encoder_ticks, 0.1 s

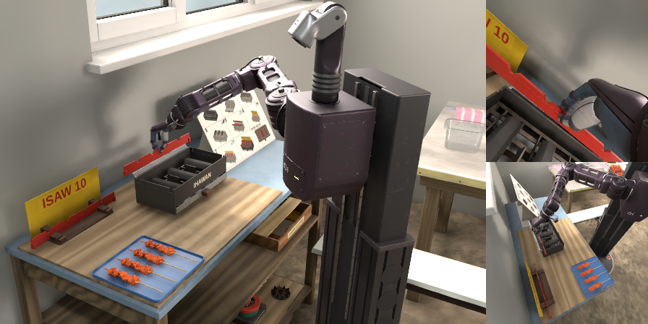R joints 72 108 -94 109 42 -47 76, 335 -570 169, 8 -8 -99, 65 -75 11, 0, tips 12 33 104, 20 46 105, 6 45 105, -9 35 47, -18 35 43. Torso joints 686. Base. Camera 614 998 844, -31 -85 -41, -94 34 2
2869,3273,975,3283,2531,1517,2914,0,12,33,104,20,46,105,6,45,105,-9,35,47,-18,35,43,686,0,0,2048

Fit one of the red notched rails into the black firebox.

2892,3313,917,3254,2535,1586,2878,0,13,42,101,19,42,104,5,40,103,-9,35,47,-18,35,43,688,0,0,2048
